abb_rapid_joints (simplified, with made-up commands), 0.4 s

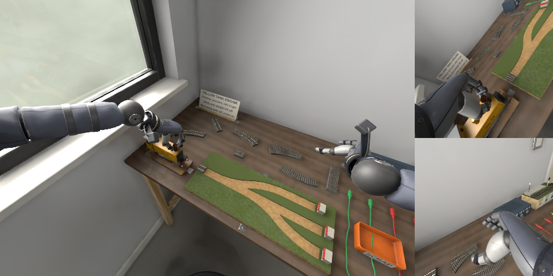R joints 19 85 -38 134 13 -74 156, 499 -402 191, 74 20 -64, 26 -97 0, 75, tips 15 2 124, 21 92 125, 4 92 125, -12 93 122, -28 94 107. L joints 94 43 -110 97 93 -36 -4, 565 123 118, 0 1 -100, -57 82 1, 8, tips 15 -33 123, 23 -57 125, 7 -56 126, -10 -40 60, -21 -40 54. Torso joints 748. Base. Camera 131 -1 611, 70 0 -72, 0 -100 0
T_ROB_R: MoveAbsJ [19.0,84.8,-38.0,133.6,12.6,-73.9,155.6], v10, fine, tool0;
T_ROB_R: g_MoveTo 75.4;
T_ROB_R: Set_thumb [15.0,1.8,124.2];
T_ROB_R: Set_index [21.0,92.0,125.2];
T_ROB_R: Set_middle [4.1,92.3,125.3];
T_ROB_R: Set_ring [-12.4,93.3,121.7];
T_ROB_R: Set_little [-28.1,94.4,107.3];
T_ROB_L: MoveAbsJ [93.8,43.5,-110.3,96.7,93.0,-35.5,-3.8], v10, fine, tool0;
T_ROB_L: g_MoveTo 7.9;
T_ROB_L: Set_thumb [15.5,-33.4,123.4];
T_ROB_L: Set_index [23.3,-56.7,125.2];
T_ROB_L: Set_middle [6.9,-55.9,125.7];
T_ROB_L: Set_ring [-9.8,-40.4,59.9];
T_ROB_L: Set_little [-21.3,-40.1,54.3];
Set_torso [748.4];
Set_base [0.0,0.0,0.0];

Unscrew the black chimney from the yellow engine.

T_ROB_R: MoveAbsJ [19.0,85.0,-38.0,133.7,12.5,-73.9,155.7], v10, fine, tool0;
T_ROB_R: g_MoveTo 75.8;
T_ROB_R: Set_thumb [15.1,1.0,124.0];
T_ROB_R: Set_middle [4.0,91.8,125.3];
T_ROB_R: Set_ring [-12.5,93.1,121.7];
T_ROB_R: Set_little [-28.1,94.4,107.4];
T_ROB_L: MoveAbsJ [92.8,42.9,-109.0,106.1,56.6,-46.8,54.3], v100, fine, tool0;
T_ROB_L: g_MoveTo 0.0;
T_ROB_L: Set_thumb [16.3,-46.5,119.0];
T_ROB_L: Set_index [22.3,-49.1,121.9];
T_ROB_L: Set_middle [6.0,-45.9,120.6];
T_ROB_L: Set_ring [-9.8,-41.8,56.7];
T_ROB_L: Set_little [-21.3,-41.0,52.7];
